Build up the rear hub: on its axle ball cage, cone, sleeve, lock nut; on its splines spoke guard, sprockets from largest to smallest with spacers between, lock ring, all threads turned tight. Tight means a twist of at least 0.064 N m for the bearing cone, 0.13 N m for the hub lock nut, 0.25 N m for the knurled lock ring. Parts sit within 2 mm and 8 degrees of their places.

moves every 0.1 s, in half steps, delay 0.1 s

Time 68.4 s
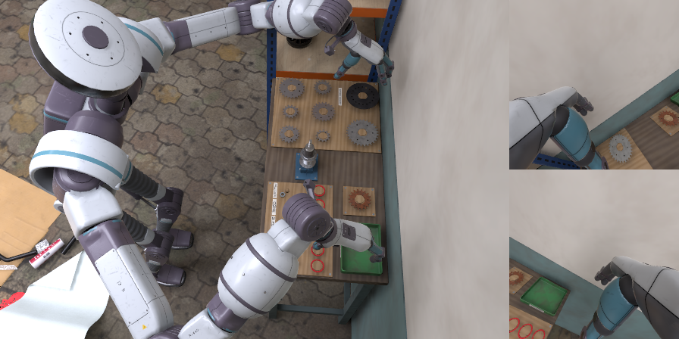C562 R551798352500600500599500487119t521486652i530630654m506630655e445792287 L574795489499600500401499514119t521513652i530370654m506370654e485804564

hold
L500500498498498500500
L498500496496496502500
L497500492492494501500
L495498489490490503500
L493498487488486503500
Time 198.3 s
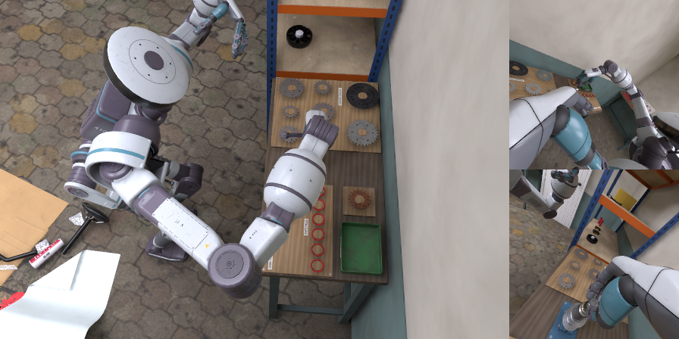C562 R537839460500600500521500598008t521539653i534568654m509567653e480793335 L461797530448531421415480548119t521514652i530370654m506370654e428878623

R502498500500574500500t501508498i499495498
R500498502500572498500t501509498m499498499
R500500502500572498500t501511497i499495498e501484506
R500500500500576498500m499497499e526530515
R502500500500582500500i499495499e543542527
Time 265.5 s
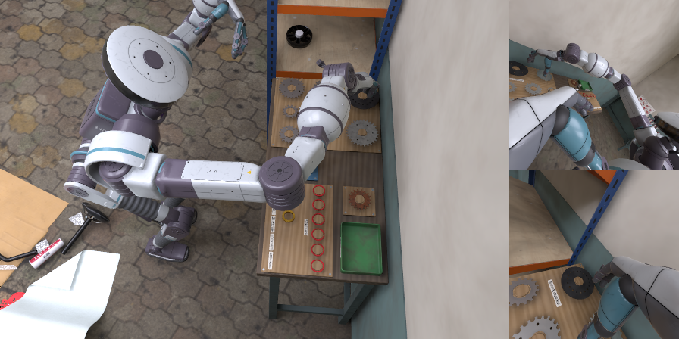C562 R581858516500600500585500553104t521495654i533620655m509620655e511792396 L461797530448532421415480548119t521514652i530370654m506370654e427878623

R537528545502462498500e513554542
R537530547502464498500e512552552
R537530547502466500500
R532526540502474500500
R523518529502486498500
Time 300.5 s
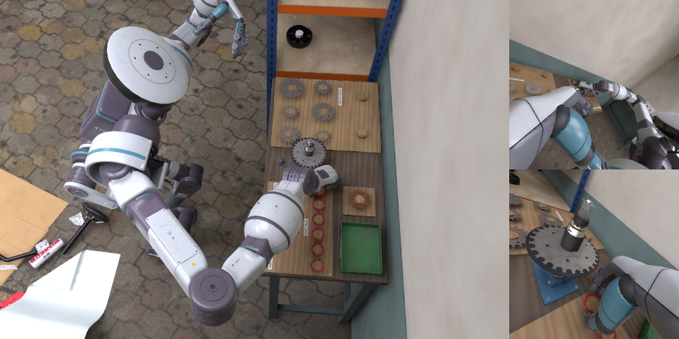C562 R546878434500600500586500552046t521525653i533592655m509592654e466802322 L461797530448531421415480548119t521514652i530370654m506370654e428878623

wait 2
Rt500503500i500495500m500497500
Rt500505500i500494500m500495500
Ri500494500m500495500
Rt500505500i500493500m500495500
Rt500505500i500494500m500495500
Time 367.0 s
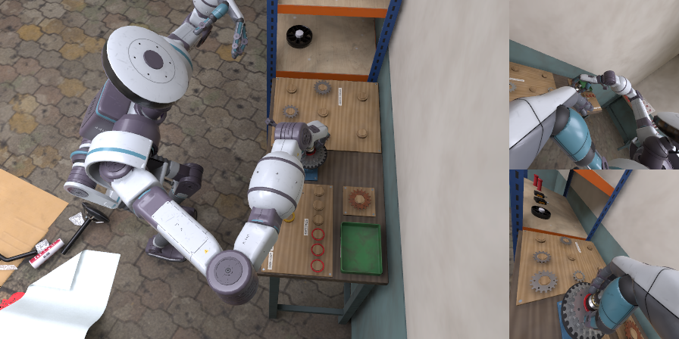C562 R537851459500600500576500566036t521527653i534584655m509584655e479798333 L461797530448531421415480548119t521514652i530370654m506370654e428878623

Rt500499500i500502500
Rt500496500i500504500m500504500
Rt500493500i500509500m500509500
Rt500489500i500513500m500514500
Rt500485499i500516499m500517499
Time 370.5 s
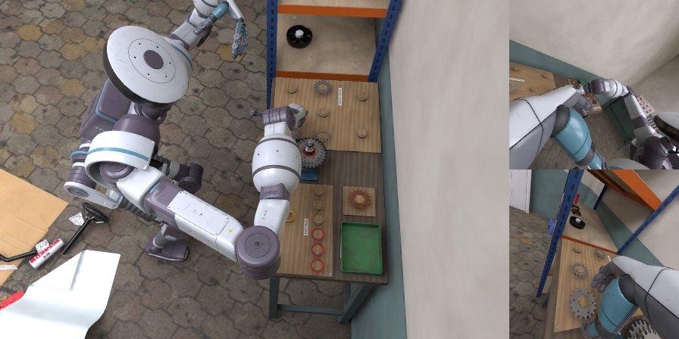C562 R522867488500600500557500582067t521514653i534602654m509602654e495804351 L461797530448531421415480548119t521514652i530370654m506370654e428878623

hold
hold
R499508508
R498518518
R499528522
R500532518
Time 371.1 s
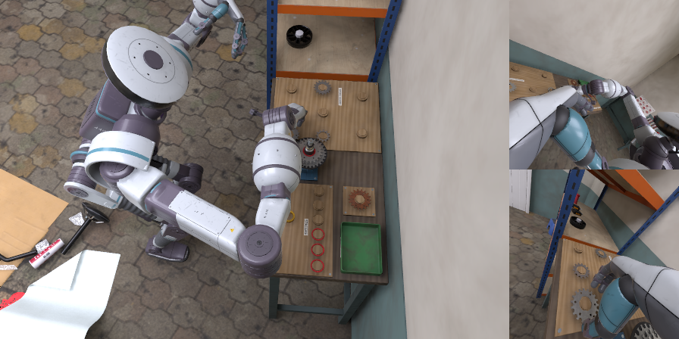C562 R522870490500600500557500582067t521514653i534602654m509602654e496806352 L461797530448532421415480548119t521514652i530370654m506370654e428878623

R499530510e507512509
R500524502
hold
R500504500
hold
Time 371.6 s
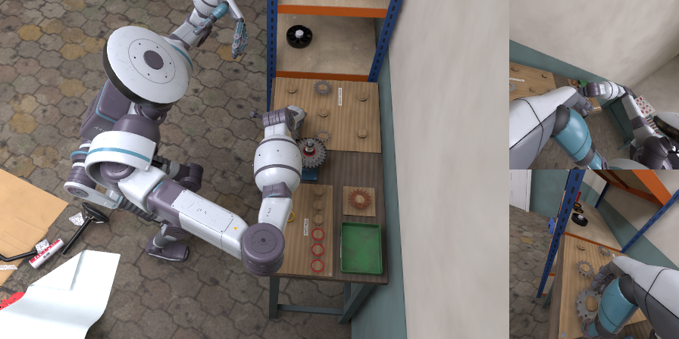C562 R522876492500600500557500582067t521514653i534602654m509602654e498809355 L461797530448531421415480548119t521514652i530370654m506370654e428878623

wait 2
Rt500503500i500496500m500496500
Rt500507500i500493500m500493500
Rt500510500i500490500m500490500
Rt500499500i500489500m500501500
Ri500489500m500502500
Rt501505500i500499500m500496499
Rt501514499i499498500m500491499
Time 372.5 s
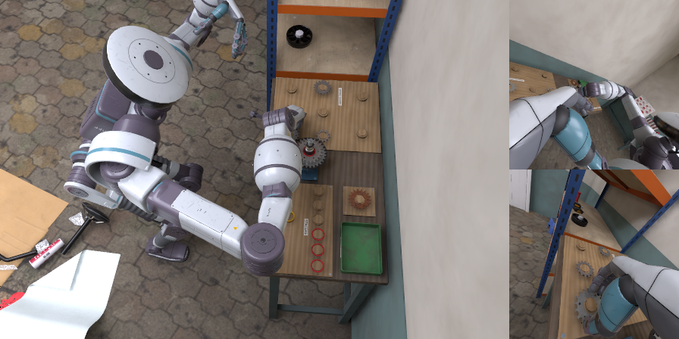C562 R522875492500600500557500582056t521518653i534591654m509598655e498809355 L461797530448531421415480548119t521514652i530370654m506370654e428878623

Rt502521498i499495499m500488498
Ri499495499
Rt501517497
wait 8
R500502500
R500500500
R500498500
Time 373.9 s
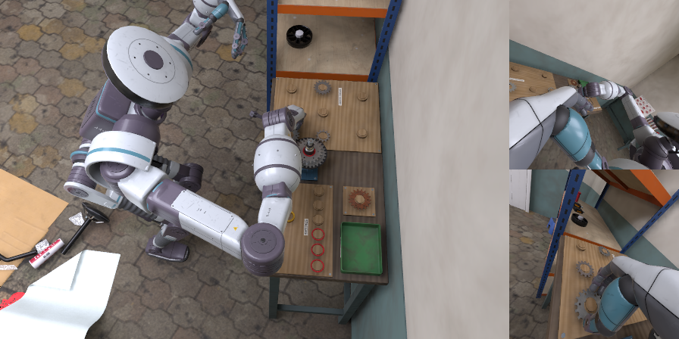C562 R522875492500600500557500582051t521522653i534591655m509596655e497809355 L461797530448531421415480548119t521514652i530370654m506370654e428878623

R500494500
R500492500
R500488500
R500474498
R500456496
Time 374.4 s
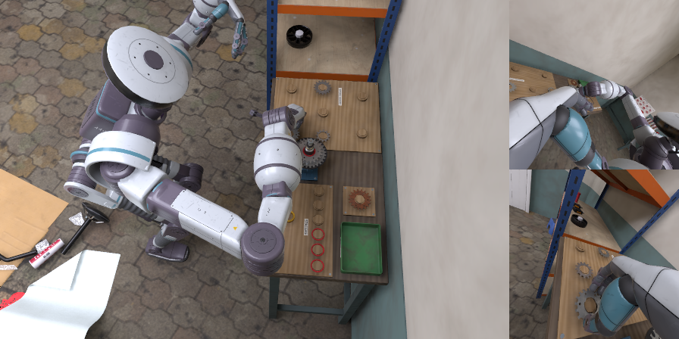C562 R522873492500600500557500582051t521522653i534591655m509596655e497808355 L461797530448531421415480548119t521514652i530370654m506370654e428878623

R505434489500498500500
R511420479500496500500e482450482
R516410468500494500500e473444471
R519404460500492500500e469450468
R521404456500492502500e470458466
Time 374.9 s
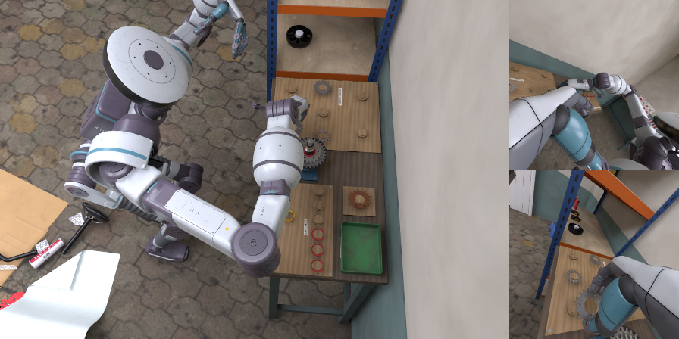C562 R525853486500600500554500584051t521522653i534591655m509596655e494798351 L461797530448531421415480548119t521514652i530370654m506370654e428878623

R521406456500492502500
R526416449500492500500
R527432441498492500500
R532450433498494502500
R534470432500494502500e470506464
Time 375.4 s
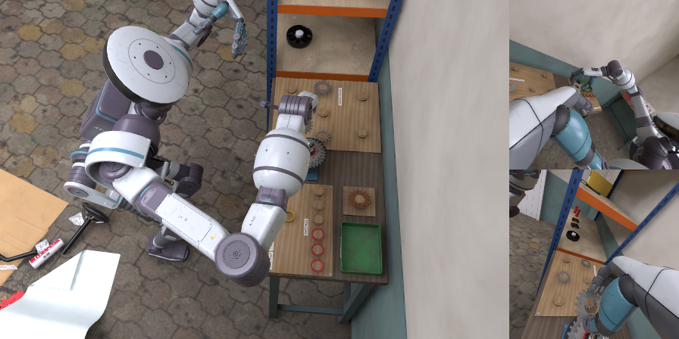C562 R531832472500600500548500588051t521522653i534591655m509596655e485791342 L461797530448531421415480548119t521514652i530370654m506370654e428878623

R529492441e473508469
R521508454500498500500
R513528471
R508542485
R505540495
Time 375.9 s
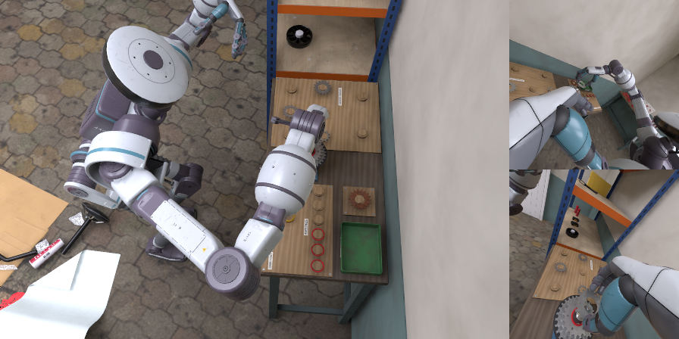C562 R537833460500600500545500589051t521522653i534591655m509596655e479794334 L461797530448531421415480548119t521514652i530370654m506370654e428878623

R502530498
R498516500
hold
hold
hold
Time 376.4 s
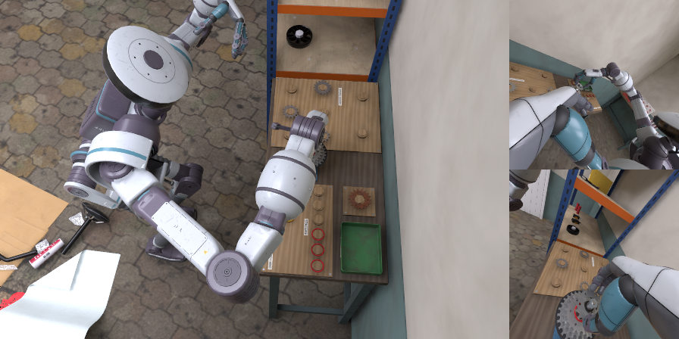C562 R537839460500600500545500589051t521522653i534591655m509596655e479798333 L461797530448531421415480548119t521514652i530370654m506370654e428878623

hold
R502512500
R502524500e502504502
R500528500
R500522500
R500516500
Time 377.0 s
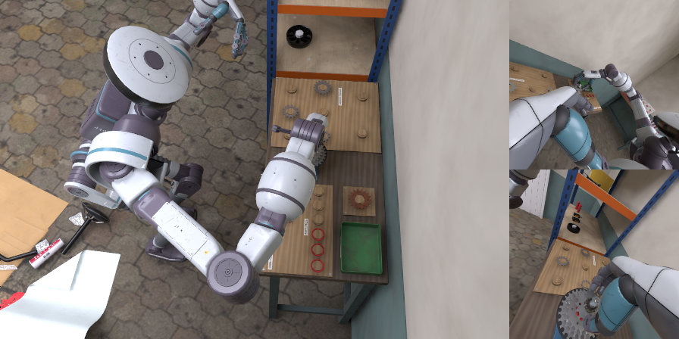C562 R537843460500600500545500589051t521522653i534591655m509596655e479799333 L461797530448531421415480548119t521514652i530370654m506370654e428878623

R500512500
R500506500
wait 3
R500500500
hold
hold
R500506500
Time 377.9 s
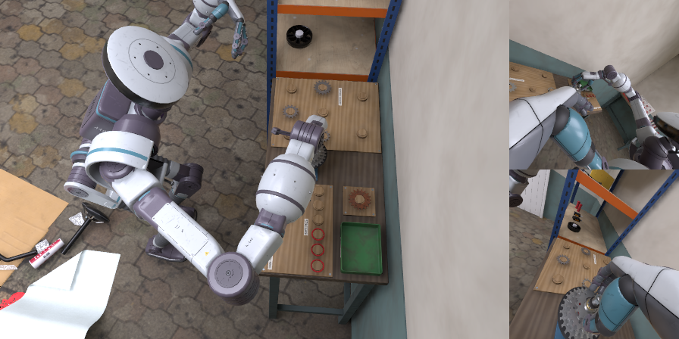C562 R537845460500600500545500589051t521522653i534591655m509596655e479801333 L461797530448531421415480548119t521514652i530370654m506370654e428878623

R502512500500502500500
R504510500
hold
R502502500500498500500
R502502502500494500500
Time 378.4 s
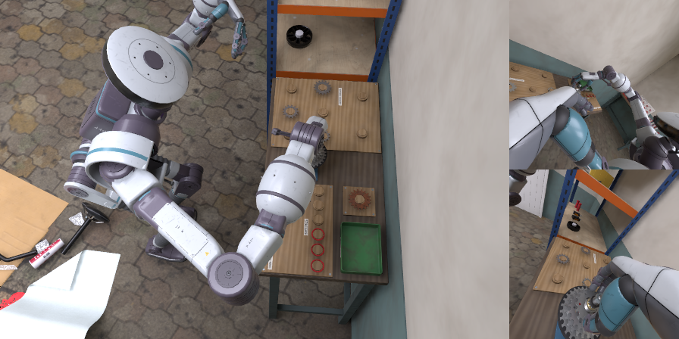C562 R538847460500600500546500589051t522522653i534591654m509596655e479801333 L461797530448531421415480548119t521514652i530370654m506370654e428878623

R500502502500498500500
R498502502500506500500
R498502500500508500500
R498502500500508500500
R498502498500502498500
